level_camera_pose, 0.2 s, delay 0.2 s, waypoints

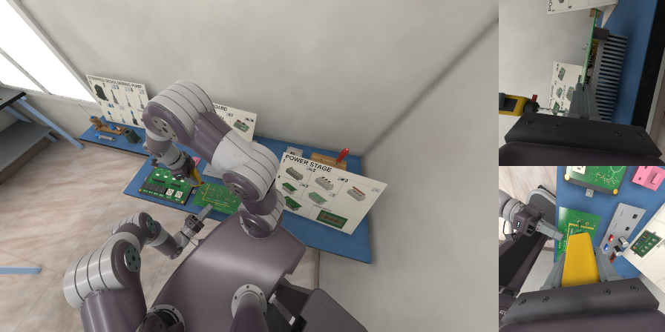R -230 613 338, 23 97 3, -14 0 99, 46. L -189 780 263, 60 -1 80, 0 100 1, 2. Base. Head -49 57. Camera 852, 0 84 54, 100 0 0
R442653335523597503486500599046 L453695316560499580500600501002 B500500500 E500500

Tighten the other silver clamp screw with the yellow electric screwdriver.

R443655335523597503486501599036 L453695316559499580500600501000 E503500
